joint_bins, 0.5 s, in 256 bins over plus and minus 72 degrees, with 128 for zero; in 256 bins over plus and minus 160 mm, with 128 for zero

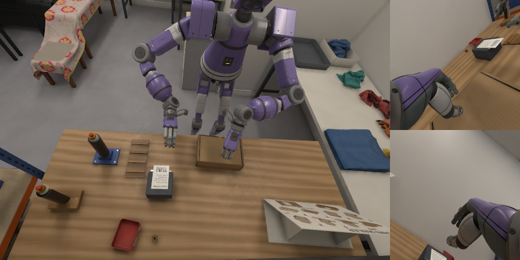R joints 36 61 -56 106 -68 -46 126, 539 -269 189, 84 5 -54, 53 3 84, 30, tips 15 24 125, 21 69 126, 4 69 125, -13 70 122. L joints 73 25 -77 98 24 -66 60, 526 -7 127, 9 -3 -100, -95 28 -9, 30, tips 14 -25 125, 21 -70 125, 4 -70 125, -13 -70 122. Torso joints 493. Base. Camera 924 -243 937, -53 9 -84, -3 99 12

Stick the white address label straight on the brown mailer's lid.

131 130 131 120 124 135 139 80 128 128 128 128 128 128 128 128 128 128 128 128 128 128 128 128 128 128 128 80 128 128 128 128 128 128 128 128 128 128 128 128 128 128 128 128
